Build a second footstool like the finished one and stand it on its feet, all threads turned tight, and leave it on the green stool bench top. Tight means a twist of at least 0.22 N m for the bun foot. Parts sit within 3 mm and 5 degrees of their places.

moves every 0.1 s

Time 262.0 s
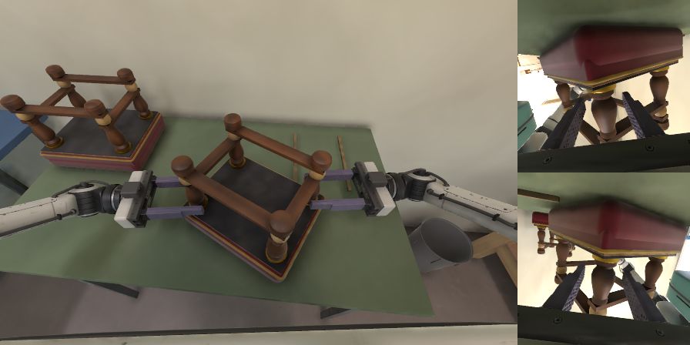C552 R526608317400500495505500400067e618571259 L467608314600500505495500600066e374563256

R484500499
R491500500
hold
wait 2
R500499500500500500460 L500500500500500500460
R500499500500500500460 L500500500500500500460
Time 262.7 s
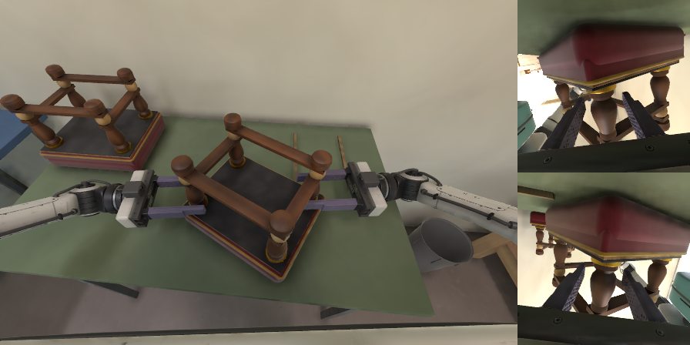C552 R522608316400500495505500400067e618571261 L468608314600500505495500600066e374563256

R500500500500500500460 L500500500500500500460
hold
R500500500500500500460
R500500500500500500490 L500500500500500500460
R500500500500500500490 L500500500500500500490
R500500500500500500490 L500500500500500500490
R500497500 L500498500500500500490
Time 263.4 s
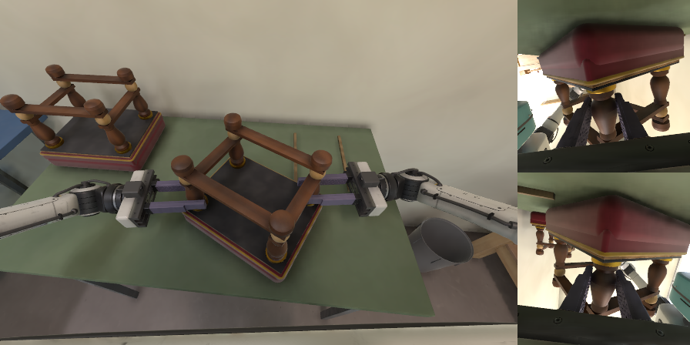C552 R523608316400500495505500400040e618571261 L468608314600500505495500600040e374563256

R500492500 L500493500
R500485500499500500500 L500485500499500499500
R500475500498500501500 L500476500498500498500
R500472499494500501500 L500472500494500499500
R500472499487500500500 L500473499487500499500
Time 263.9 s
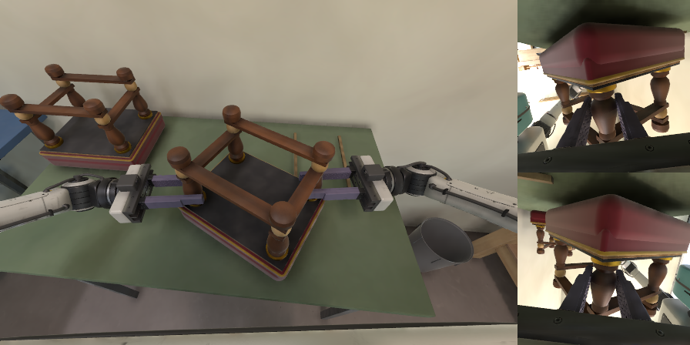C552 R523601316400501495505495400040e621567259 L468601313600501505495505600040e372559254

R500472499480500500500 L500472499480500498500
R500470499475500500500 L500469500475499497500e494482498
R500469499471500500500 L500468499471499498500
R500470499470500499500 L500470499470499498500
R500474499469500499500 L500475499469500498500
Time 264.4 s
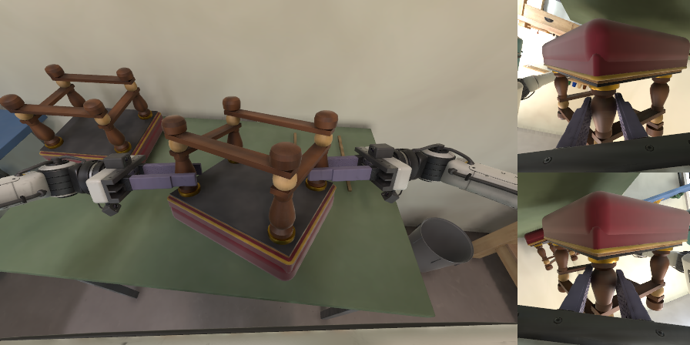C552 R522587316400501495504448414040e624559258 L468586313600500505495551586040e368550252

R500479499469500499500e504486501 L500480500469500498500
R501484499469500500500e502488503 L500485500469500498500
R501490499468500500500 L500490499468499498500
R500494499468500499500 L499494499468499498500
R500496499468500499500 L499497499468499498500
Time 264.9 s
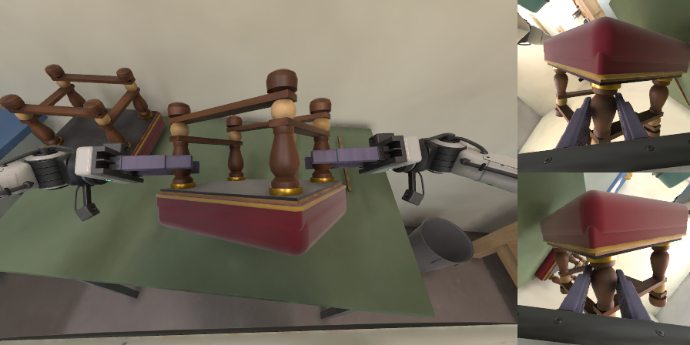C552 R523581316400501495502409458041e626553259 L468580313600500505498591542041e367546251

R500498499467500499500 L500499500468500498500
R501500499467500499500 L500501500467500498500e502495506
R500501499467500499500 L500502499467500498500
R500502499468500499500 L500502499468500498500
R500502499468501499500 L500502499468500498500
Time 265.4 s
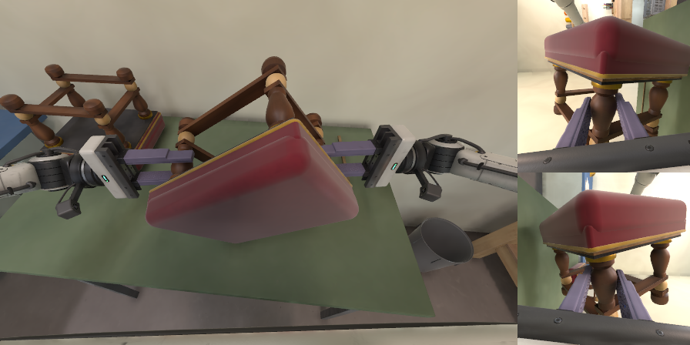C552 R522582316400501494498401516041e625552260 L468582313600500505501599484041e368544254

R500502499467501499500e499495504 L500503499467500498500
R500502500467500499500 L500502499467499498500
R500501500467500499500 L500502499468499498500e502495505
R500502499467501499500 L500502499468500498500
R500502499467501499500 L500503499468501499500
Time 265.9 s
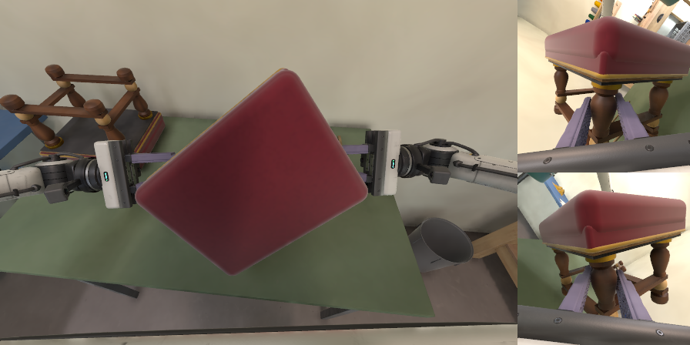C552 R522585316400500495496428570041e625550262 L468585314600500506504572431041e369543256

R501503499467500499500 L500504499467500499500
R500505500468500499500 L500506498467500498500
R500508499469500499500 L500508499469500498500
R500510499471500499500 L500510499471501498500
R501510499475500499500e496499507 L500510499475501499500
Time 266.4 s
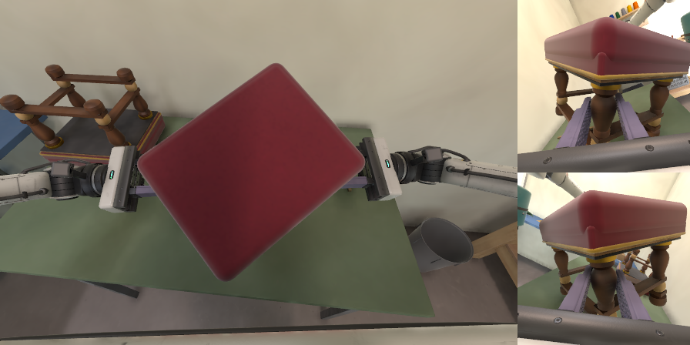C552 R523590316400500495495479598040e623551265 L468590314600500506506521402040e371543259

R500507499481500499500 L500507498481501499500
R500504499487500499500 L500504498487501499500
R500504499492499500500 L500504498492501499500e501508500
R501505499495500500500 L500506498495500500500
R500506499497500500500 L500507498497500500500
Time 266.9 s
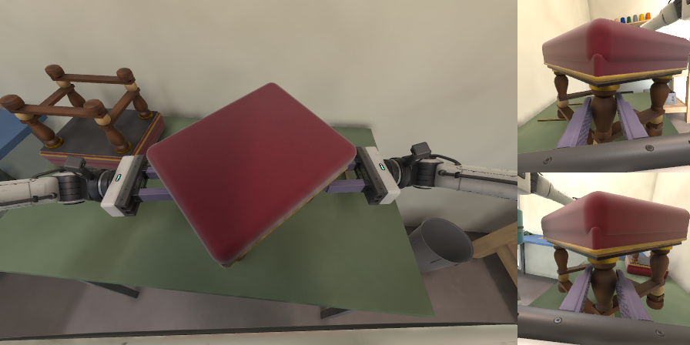C552 R523595316400500495495502600040e622551267 L468595313600501506506498400040e372545260

R500507499497500500500 L500507499498501499500
R500508499497500500500 L500507499497501499500
R500507499497500500500 L500507499
R500507499497500500500 L500506498498500500500
R500507499497500500500 L500507498497500499500
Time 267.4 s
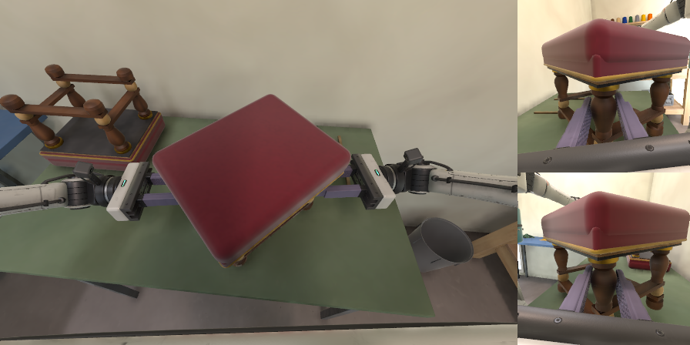C552 R523601316400500495495508600040e620554269 L468601313600501506506493400040e373548262

R500507499497500500500 L500507499497501499500
R500507499498500500500 L500507499497501500500
R501507499498500500500 L500506498498501500500
R500506499498500500500 L500506498498500499500
R500503499498500501500 L500504499498500499500
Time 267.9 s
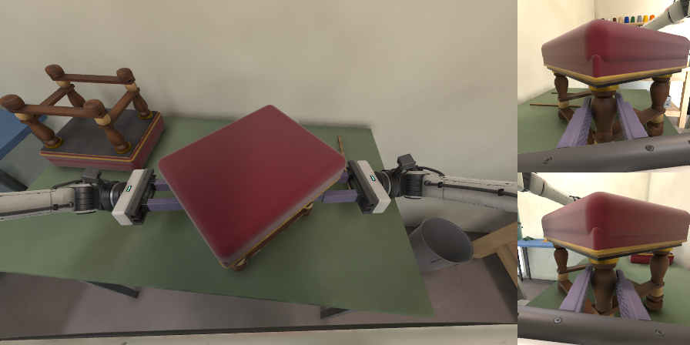C552 R522606316400500495495513599040e618556270 L468606314600500506506487401040e375551264

R500501499 L500501499
L500500498
hold
hold
R500502499500500499526 L500502498500500500526
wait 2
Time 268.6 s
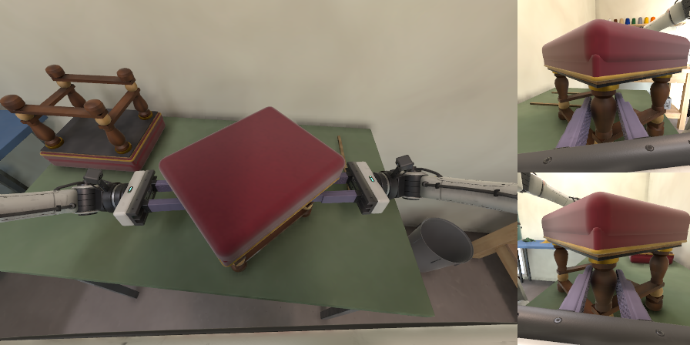C552 R522607317400500495495514599040e617557271 L468607314600499506505486401050e376552265

hold
R501501499500500500500
hold
R503500500 L497500500
R508500501 L491500500
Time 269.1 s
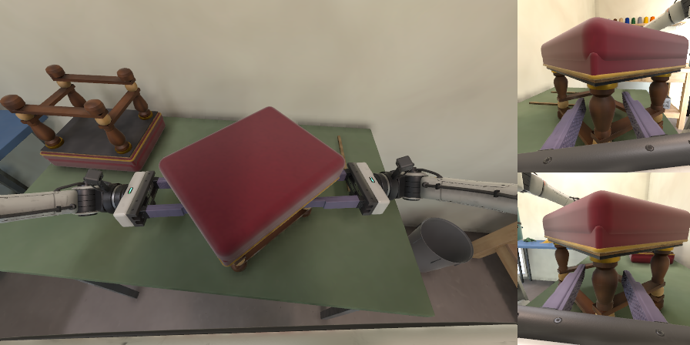C552 R523607316400500495495514599066e618557270 L467607314600500506506486401066e376552265

R516499501 L483499499
R526498501 L474498498
R532497502 L469497498
R533495502 L467495499
R532490502e507490494 L468490499
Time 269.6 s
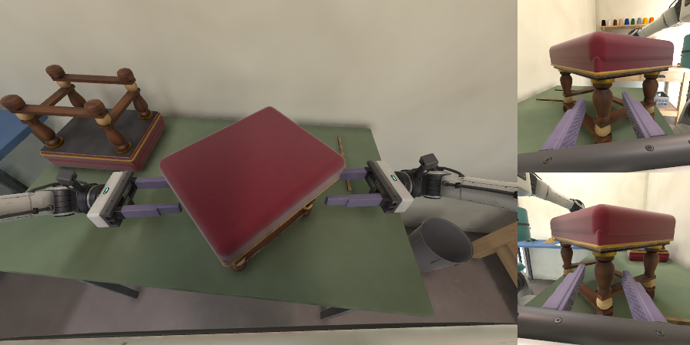C552 R535606317400500495495514599066e621556267 L455606313600500506506486401066e372550260

R530481501 L470480499
R528473501 L472473498e488489480
R526469501 L475470498500501500500
R521472501 L479473499
R514481501 L486480500
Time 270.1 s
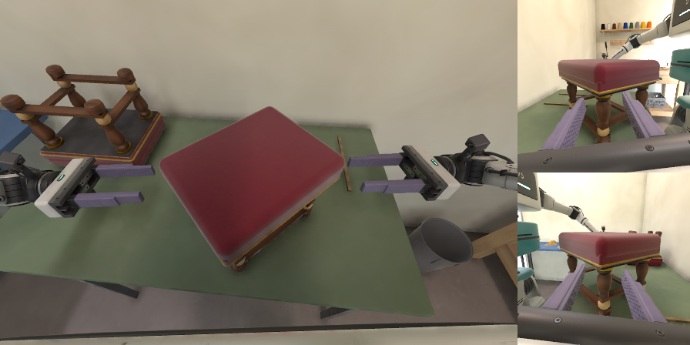C552 R552592318400500495495514599066e626548261 L439593312600500505505486401066e367544251

R508489500 L492489499
L497495499
hold
hold
hold
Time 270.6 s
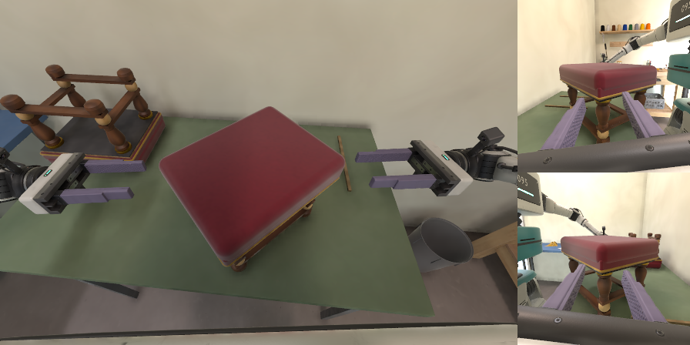C552 R554589318400500495495514599066e627547260 L436589312600500505505486401066e366543249

hold
hold
hold
hold
hold
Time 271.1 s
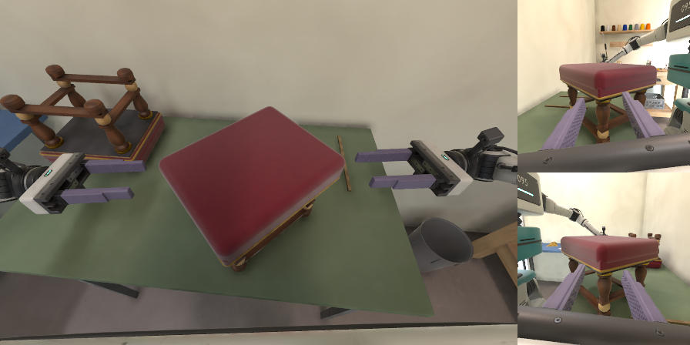C552 R554589318400500495495514599066e627547260 L436590312600500505505486401066e366543249

hold
